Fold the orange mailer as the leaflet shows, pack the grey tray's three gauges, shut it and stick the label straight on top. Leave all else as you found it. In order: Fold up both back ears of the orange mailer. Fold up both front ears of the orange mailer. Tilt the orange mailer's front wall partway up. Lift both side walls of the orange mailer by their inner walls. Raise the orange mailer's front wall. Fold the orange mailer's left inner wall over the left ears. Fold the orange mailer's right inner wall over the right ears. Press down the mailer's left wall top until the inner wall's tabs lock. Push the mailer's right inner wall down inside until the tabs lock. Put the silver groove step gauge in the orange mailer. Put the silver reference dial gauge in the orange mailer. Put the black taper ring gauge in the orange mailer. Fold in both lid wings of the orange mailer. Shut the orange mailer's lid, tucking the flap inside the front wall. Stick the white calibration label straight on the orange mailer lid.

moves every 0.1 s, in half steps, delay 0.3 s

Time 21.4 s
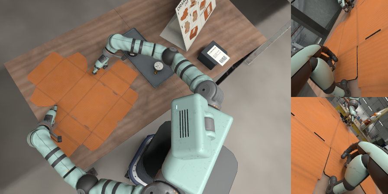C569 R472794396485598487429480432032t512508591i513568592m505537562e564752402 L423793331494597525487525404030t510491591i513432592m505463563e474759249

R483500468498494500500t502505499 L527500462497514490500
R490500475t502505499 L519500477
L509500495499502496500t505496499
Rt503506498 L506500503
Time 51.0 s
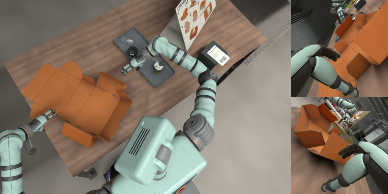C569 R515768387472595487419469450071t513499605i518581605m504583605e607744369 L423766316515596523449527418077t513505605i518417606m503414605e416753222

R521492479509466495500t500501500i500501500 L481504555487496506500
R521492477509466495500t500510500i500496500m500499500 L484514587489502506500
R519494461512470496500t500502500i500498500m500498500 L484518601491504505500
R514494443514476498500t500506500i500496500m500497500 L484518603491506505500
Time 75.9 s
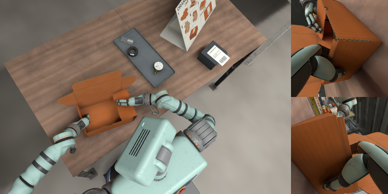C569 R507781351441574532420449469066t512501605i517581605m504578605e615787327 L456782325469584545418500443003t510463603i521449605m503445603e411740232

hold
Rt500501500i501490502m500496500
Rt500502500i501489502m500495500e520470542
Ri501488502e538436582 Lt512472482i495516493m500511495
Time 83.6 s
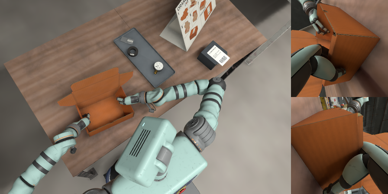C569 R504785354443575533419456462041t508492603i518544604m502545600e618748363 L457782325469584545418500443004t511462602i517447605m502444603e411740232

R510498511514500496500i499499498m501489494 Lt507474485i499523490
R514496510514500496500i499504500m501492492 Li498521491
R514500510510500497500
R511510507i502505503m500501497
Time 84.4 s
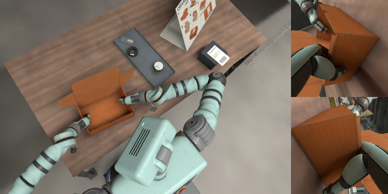C569 R506786355452580537414467461037t508492603i517541602m504541602e616742366 L457781325469584545418500443003t512461602i517446606m502444604e411740233

R503524506m502488492
R501522506509500507500m502489495
R501522508511498505500m501490498
R503522508510498503500m500490499
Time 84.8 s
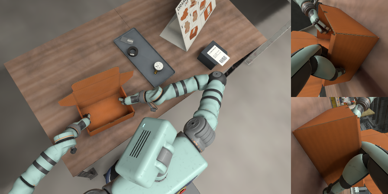C569 R506787355455582536413469461038t508492603i518542604m503541598e615741367 L457781325469584545418501443003t511461602i517446605m502444604e411740233

R503522508510500503500m500492500
R503522508511500505500m500494499
Rm500496496
Rm499500497
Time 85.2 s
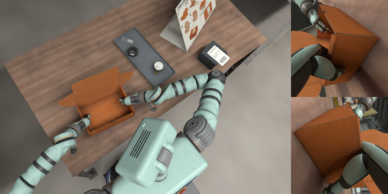C569 R506787355457583536413472460036t508492603i517542603m504537600e614739368 L457782325469584545418500443003t511461602i517446605m502444604e411740233

R501522508509500507500m499504498
Rm501506499
Rm502505498 Lt505476486i499525488m501512495
R499518508509498509500m502500497
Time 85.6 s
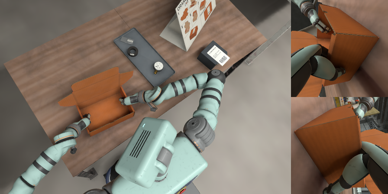C569 R507787355458583537412474460036t508492603i517542603m503538601e613739368 L457782325469584545418500443003t511461602i517446605m502444603e411740233

R498502514506494515500m500497499
R497490523503492520500m499496500 Li497522491
R499496518502494516500m499496501
R503508508m500492499
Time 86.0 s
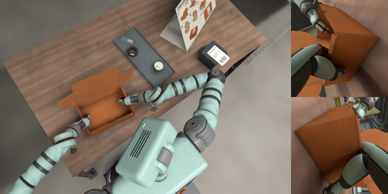C569 R507787355459583537412474460039t508492603i517542603m505544599e613739368 L457782325469584545418500443003t512461602i520447605m502444603e411740233

R506520503505498503500m501489497 Li500526488
R505528503m501488495 Li501527487
R505528503504500501500m502486491
R503528506506500501500m502487489 Li498524489
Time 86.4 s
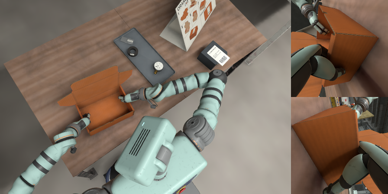C569 R506786358452580536415468457038t508492603i517542603m504542601e616739367 L457781325469584545418500443003t510461602i515446605m502444603e411740233

R503526506508500501500m501488490
R505526507512500498500 Li497523490
Rm500489491
hold
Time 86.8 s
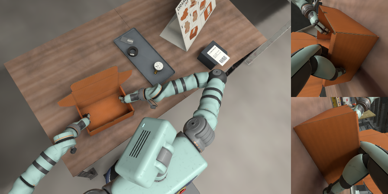C569 R506786357454582534415470457037t508492603i517542603m503540602e614737368 L457782325469584545418500443003t512461602i519446606m502444603e411740233

hold
R495504509504498516500m499489491 L499498504503502495500t502488494i499512496m500506498
R488484512499496524500m500489490 L499500508507504489500t500499500i499500500m500501500
R489484510501498522500 L501498510508504487500t500501500i500499500m500499500
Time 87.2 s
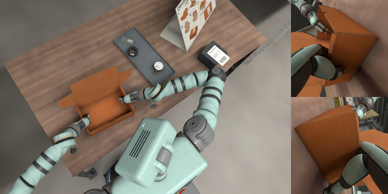C569 R506787357456583535414473457037t508492603i517542603m505540601e613736369 L457782325469584545418500443003t512461602i520446606m502444603e411740233

R496490503m501494493 L501498510510504486500t500501500i500498500m500498500
Rm500500499 L503498508510504484500t500502500i500498500m500498500
Rm499507505 L503498506510502484500t500502500i500498500m500498500
Rm498514510 L501500508510504486500t501515500i499493499m500492500
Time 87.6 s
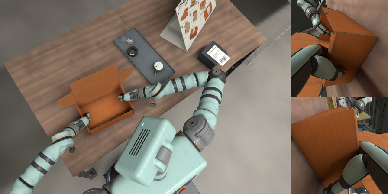C569 R504785358448579532418464456034t508492603i517542603m504534595e615738368 L457782327476584549417508445007t511463603i519444606m502442604e411741231

Rm498516510 L501502510510504486500t502526500i499488498m501484500
Rm499514508 L504500512508504487500t502531500i499482498m501477500
Ri500499500m501502501 L503500510508504485500t501521501i498482498m501485501
Ri500498500m501492496 L503500510510504484500t500510500i497486498m501495500
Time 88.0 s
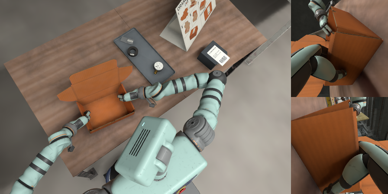C569 R503784358446577534418463456036t508492603i517542603m504539598e615740367 L458782329487582556417521448016t511468603i520440606m502438604e412741229

Ri500497500m501489495 L501500510510504486500t500502500m500503500
Ri500496499m500492496 L503500510510504486500i499500500m500505500
L503500510508502487500i501506502m500504500e506522501
Ri500497498m500496497 L503500506505500493500i502508502m500504500e504516501
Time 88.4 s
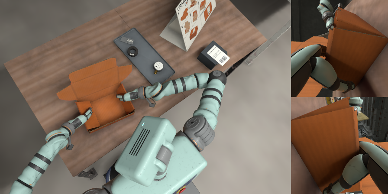C569 R503784358446577534419463456041t508492603i517543604m503547604e615740367 L458782332498579561419534453064t513495604i517419604m503418605e412741229

Ri500499498m501496496 Li501508501
Ri499502499m501496496 L502498498i501507501
Ri499504500m501496497 Li500506501
Ri500504501m500497499 Li500506501m500502500
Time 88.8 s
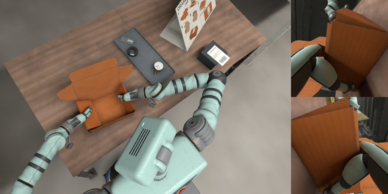C569 R503784358446577534419463456035t508492603i518540603m503540600e615740367 L459782334505575566421544456061t513495604i517421604m503423605e412744230

Ri500501501m499498500
Rm499499501
Rm499500502 Li500504500
Rm499501502
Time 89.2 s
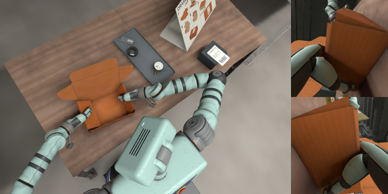C569 R503784358446577534419463456036t508492603i517542602m505538598e615740367 L459782334505575566421544456058t513495604i518425605m503425605e412744230

R502496502498504502500m499502501 L501498510502504498500
R505494509497508506500m500502499 L502496528502510498500
R506494511497508508500m501501497 L504494530502510498500
R507498507497506508500m502498495 L508496517
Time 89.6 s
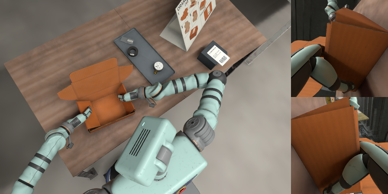C569 R503784358446577534419463456036t508492603i517542603m503539600e615740367 L459782334505575566421543456056t513495604i518427605m503427605e412744230

R506498501497502506500m501496495
Rm500494496 Li500499500
Rm500493498
R500498498m500493500
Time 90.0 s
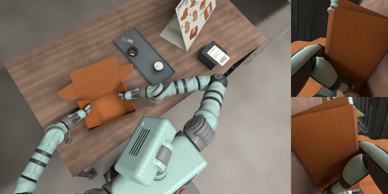C569 R504784361444575535418457461037t508492603i517542603m504541599e619744364 L460782339510574566420545461055t513495604i518429605m503427605e414750234

Rm500494500
Rm500497502
Rm500502504 Li499500500
Rm500507504 Li500501500m500501500
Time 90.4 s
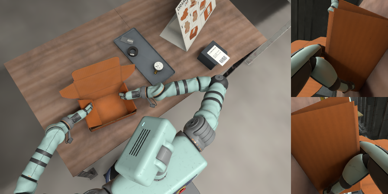C569 R504784360443575534419456461035t508492603i517542603m504536597e619744364 L460782339510574566420545461056t513495604i518427605m503427605e414750234

Rm499510502 Li500514500m500513500
Rm498509500 Li500514500m499509503
Rm497509499 Li500512500m500514499
Ri501499500m499499497 Lm500515497
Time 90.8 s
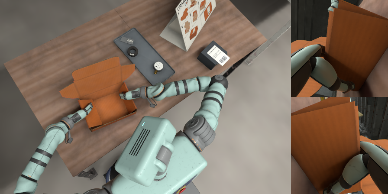C569 R505784360443575534419456461035t508492603i517542603m504537601e619744364 L460782339510574566420545461056t513495604i517426605m503427605e414750234

Ri501498500m501495498 Lm501516495
Ri501497500m502493499 Lm501515495
Ri500496500m501495500 Li500501500m501515494
Ri499496499m501493498 Lm501515493
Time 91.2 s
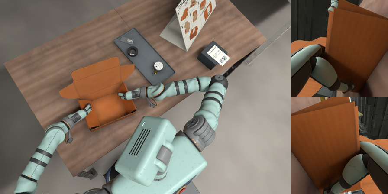C569 R505784361443575534419456461041t508492603i517543603m502547601e619744364 L460782339510574566420545461043t513495604i518438606m503441605e414750234

Rm500491497 Lm500514493
Ri499499498m500489495 Lm500513493
Ri499504500m499490494 Lm499512494
Ri499507501m498491493 Lm499512494
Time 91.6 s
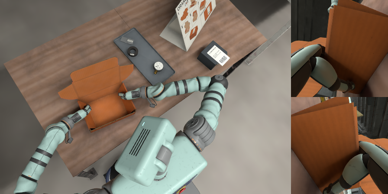C569 R504784360443575534419456461036t508492603i518540604m504541600e619744364 L460782339510574566420545461035t513495604i518440606m505456601e414750234

Ri500503501m500494493 Lm502512493
Rm500496494
Rm500499495 L497498496500500500500m502509492
Lm501506493
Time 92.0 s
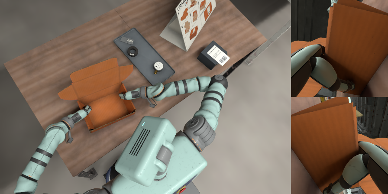C569 R504784360443575534419456461035t508492603i517542603m505537600e619745364 L460782339510574566420545462032t513495604i518441606m504462600e414750234

R504504499 L499500496m501503495
R506512497m499495497 L501506496498500502500m500500496e497494505
R506518497m498493498 L502508498m501499497
R504524499m499491499 L502508498m501499499
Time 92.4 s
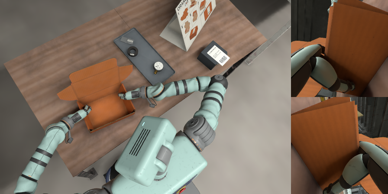C569 R504784360443575534419456461037t508492603i517542603m505541598e619745364 L460782339510574566419545462031t513496604i518441606m504464598e414750234

R504526501m500490499 L502506498m501499502
Rm498490498
R505516505508500499500m501491495 L500500502497500506500m499502503
R509502509513500494500m501492493 L496500501494500513500m499505501
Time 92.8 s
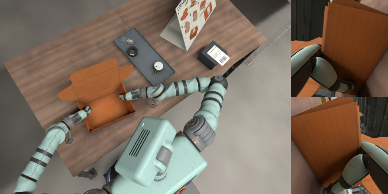C569 R505785360444576533419456462036t508492603i517541603m506540600e619745364 L460784339510575566419544461033t513496604i518441606m504460597e414750235

R512498510513500494500m500496494 L494498499494500513500m500507500
R511500509511500494500m500499496 L496496499496500513500m501509497
R511506505510502497500m500500496 L497496496497500508500m502512493
R506516503 Lm501513490
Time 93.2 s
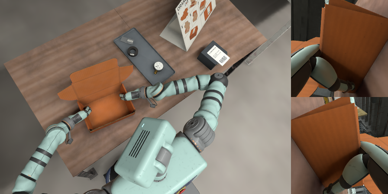C569 R506786360448579533416462461036t508492603i517542603m503538602e618741366 L459785338506577564417540460033t513495604i518441606m503459602e413747236

R506522503m501494494 Lm501511491
R506526503i501499500m501490492
R505526503i501498500m502487491 Lm500509492
R502498502500500500500i500499500m502487492 L502498502
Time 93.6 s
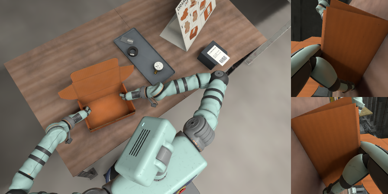C569 R507786361452580537415467460038t508492603i517542603m503543601e617739367 L459785338502579562415534460033t513495604i518441606m503459603e412742237

Rm499488494
R500500502m500488495 Lm500508492
Rm500489495
Rm500490495
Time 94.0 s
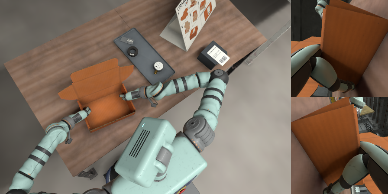C569 R507786360455583534413469462037t508492603i518541603m504541599e616736368 L459785338502579562415534459033t513495604i518441606m504460601e412743238

Rm501492495 Lm501508492
R505502505506500501500m501493494 L498498498501500504500m502509492
R508502511512500500500m501496494 L495496497499500506500
R510502511512500498500m501498495 L494496497499500506500m502510493
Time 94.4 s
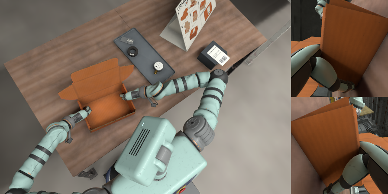C569 R507786360453581535414468461035t508492603i517541603m504537600e616737367 L459785339502579562415534459032t513495604i518441606m504460599e412742238

R509506509508500497500m501498495 L494498497499500504500m502511493
R507510507m502496494 L495500497498498502500m502512492
R505512505m502493494 L496500499500498502500m501513492
R505516505m500489494
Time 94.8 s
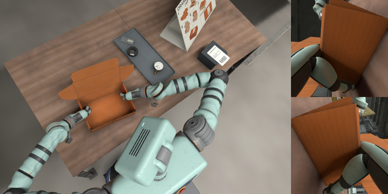C569 R507786361454580539414471459036t508492603i517541603m502540600e616737367 L459785339499579561414530460033t513495604i518441606m503460599e411741238

R503520506m499489496 Lm499514491
R503522506m500490498 Lm499514489
R503524506m500490498 Lm499514488
R501526506m500490497 Lm500514488
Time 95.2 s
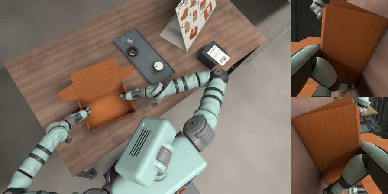C569 R507786361456580540413472459037t508492603i517541603m505541598e616736368 L458785338498580560413529459033t513495604i518441606m504460600e411740239

R501526508507500505500m502491495
R501526508m502492492 Lm501513488
Rm501496495 Lm503513488
R501526508m501499496
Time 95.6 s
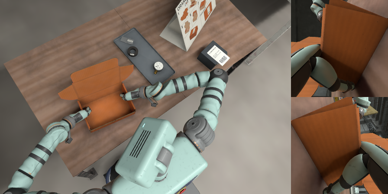C569 R507786361456581538413472459035t508492603i517541603m504538601e615736368 L459785338498580560414529459032t513495604i518441606m505461600e411740239

Rm501500497
Rm501500496 Lm502513488
Rm501498495
Rm501496495 Lm501513489
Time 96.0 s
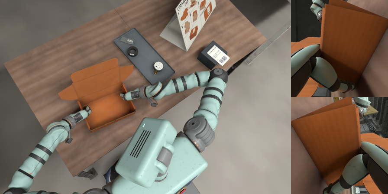C569 R507786361457582538413473460036t508492603i517541603m503539600e615736368 L459785338498580560413529459032t513495604i518441606m503461599e411740239

Rm501493496 Lt500497501i500503500
Rm500491498 Lt498509501i500511500m499512490
Rm500490499 Li500513498
Rm500490499 Lt498509500i500514497m499512491
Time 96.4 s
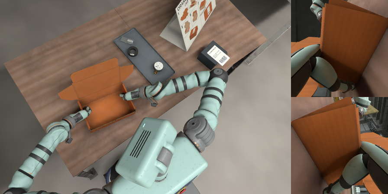C569 R507786361457582538412473460037t508492603i517541603m504541598e615736368 L459785338498580560413529459032t513495604i518441606m504461599e411740239

Rm499491499 Li500511496m500512491
Rm500492496
Rm500494494 Lm501512491
Rm499500496 Lm502512491
